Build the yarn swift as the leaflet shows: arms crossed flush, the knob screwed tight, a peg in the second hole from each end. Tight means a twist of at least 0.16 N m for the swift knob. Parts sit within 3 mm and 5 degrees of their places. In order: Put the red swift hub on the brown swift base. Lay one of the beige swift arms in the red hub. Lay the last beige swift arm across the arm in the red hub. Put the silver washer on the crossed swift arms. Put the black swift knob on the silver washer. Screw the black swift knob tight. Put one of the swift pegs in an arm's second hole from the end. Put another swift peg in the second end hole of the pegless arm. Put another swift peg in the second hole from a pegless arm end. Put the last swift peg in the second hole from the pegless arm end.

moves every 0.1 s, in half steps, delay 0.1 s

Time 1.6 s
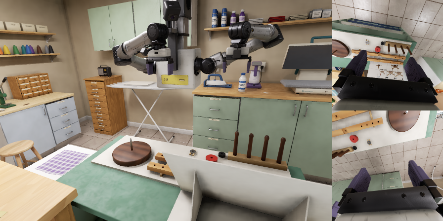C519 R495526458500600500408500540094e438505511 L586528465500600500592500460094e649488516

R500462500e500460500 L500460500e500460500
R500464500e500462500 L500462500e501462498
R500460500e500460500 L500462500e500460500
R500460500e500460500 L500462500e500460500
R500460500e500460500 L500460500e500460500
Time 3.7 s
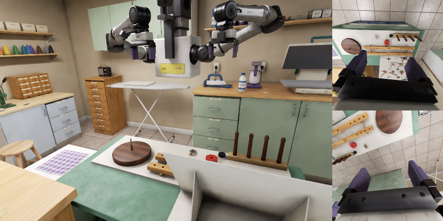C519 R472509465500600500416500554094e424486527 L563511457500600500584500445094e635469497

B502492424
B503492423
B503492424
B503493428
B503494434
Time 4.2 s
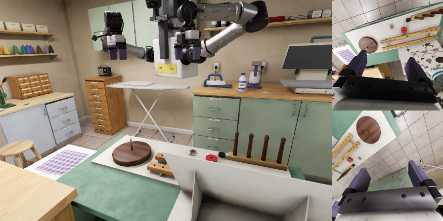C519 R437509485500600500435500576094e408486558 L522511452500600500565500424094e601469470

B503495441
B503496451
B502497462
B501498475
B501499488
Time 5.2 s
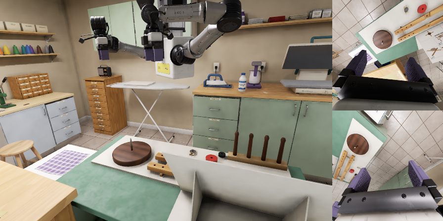C519 R413509506500600500453500588094e401486584 L489511455500600500547500412094e570469455

L542532482500494500493e540556494
L556544476500492500500e554538514
L563546473500490500489e561508534
L572552469500490500500e563490548
L577558467498490499495
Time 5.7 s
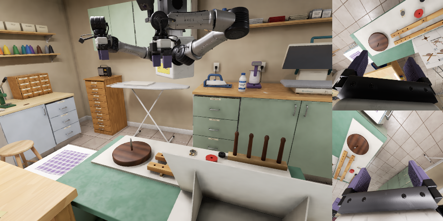C519 R413509506500600500453500588094e401486584 L499519450500600500551500414084e581477458

L581562464499488497500
L581560464501488498500
L582560463500488500500
L584560464500488500496
L583560465498488499500
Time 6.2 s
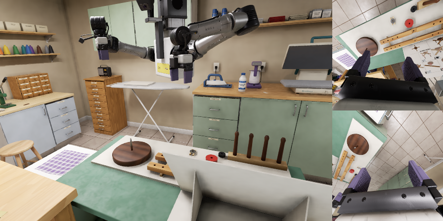C519 R413509506500600500453500588094e401486584 L520536441500600500560501420079e594472472

L581560464498488499500
L578562465498488499500
L576566466500490500500
L568570471500490500500
L559576475498492499500
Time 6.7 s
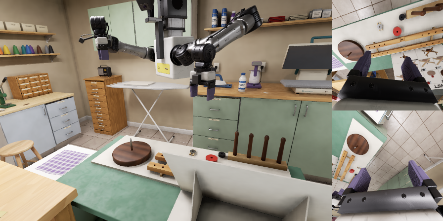C519 R413509506500600500453500588094e401486584 L542553432500600500568501427075e600472478

L546582479499494497500
L534584484501494498500
L525586488500496500500
L517586493
L509584496
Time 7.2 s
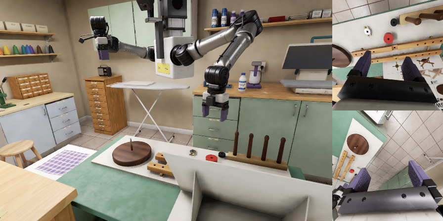C519 R413509506500600500453500588094e401486584 L554575427500600501572501431075e599478473

L504584497
L500582500e479546463
L500582500
L500574500
L500560500
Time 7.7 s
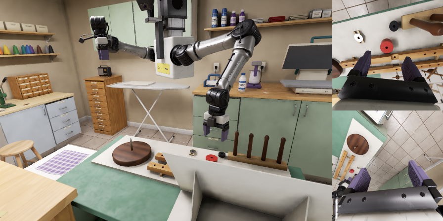C519 R413509506500600500453500588094e401486584 L555598426500600500572500431075e593489463

L500538500
L500516500
hold
hold
L490512490500498500497
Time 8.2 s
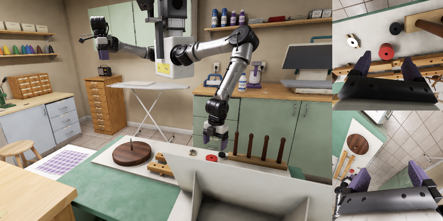C519 R413509506500600500453500588094e401486584 L555607426500600500572500431075e590494459

L481526481
L480542482500500500500
L490552490
L497556496
L498554499498500499493
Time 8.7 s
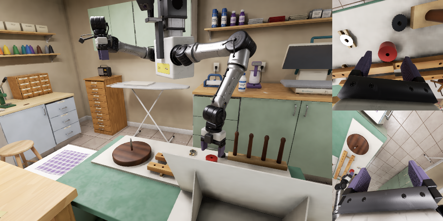C519 R413509506500600500453500588094e401486584 L552615423500600500573500431073e585501454

L500544500
L500530500
L501514498
hold
hold
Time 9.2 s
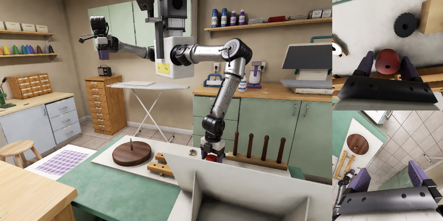C519 R413509506500600500453500588094e401486584 L551625423500600500573500431066e580507451

hold
L500500500500500500472
hold
hold
hold
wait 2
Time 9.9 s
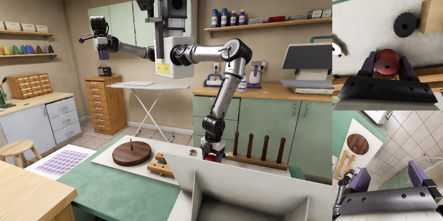C519 R413509506500600500453500588094e401486584 L552625423500600500573500431053e580507451

hold
hold
L496486503500502500500
L489464503
L469448506500508500500
L440446513502520501500
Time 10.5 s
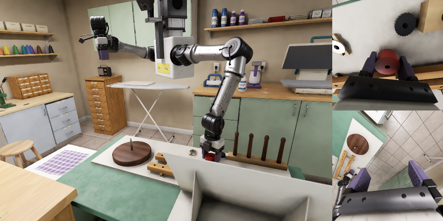C519 R413509506500600500453500588094e401486584 L550622423500600500572499431052e581505452

L414454519502528501500
L403466520500530500500
L399476522500530500500
L399478522500530500500
L399480522500532500500
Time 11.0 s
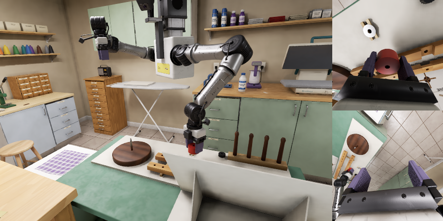C519 R413509506500600500453500588094e401486584 L529610428500600500554500416052e580505451

L399480522500532500500
L399480522500530500500
L399478522502530501500
L397478521502532501500
L399480522499532502500
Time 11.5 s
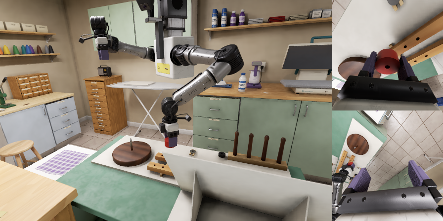C519 R413509506500600500453500588094e401486584 L502605433500600500527500404052e569514445

L399480522499530502500e433534481
L399480522500530500500e425530482
L399478522500532500500e422526485
L401480523500532500500
L403482522500530500500
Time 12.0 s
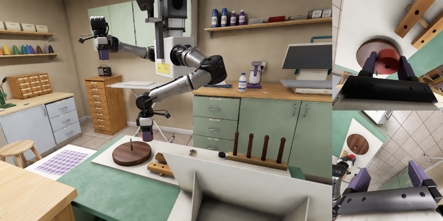C519 R413509506500600500453500588094e401486584 L475599439500600500498500400052e551523441

L407488520500528500500
L431500514500520500500
L464514508499510502500
L489518503499504502500
hold
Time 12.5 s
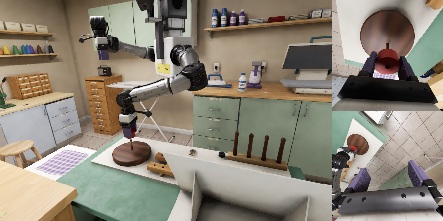C519 R413509506500600500453500588094e401486584 L454598443500600500477500403052e533529440

hold
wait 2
L500500500
L501502498
L501506498
L501508498
